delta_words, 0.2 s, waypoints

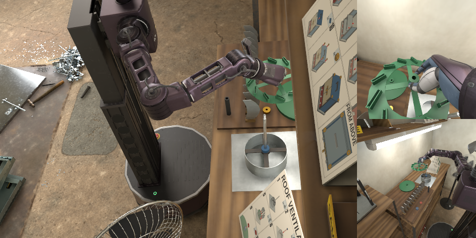R 139 1046 972, 15 86 48, 95 0 -30, 11, tips 13 23 104, 13 54 105, 6 38 53, -8 35 47, -18 35 43. Base. Camera 1356, -14 77 62, 98 18 0

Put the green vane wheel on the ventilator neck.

R left 27 up 10 near 67 ccw 1 close 11t502517495i503482494m500500500r500499500l500499501
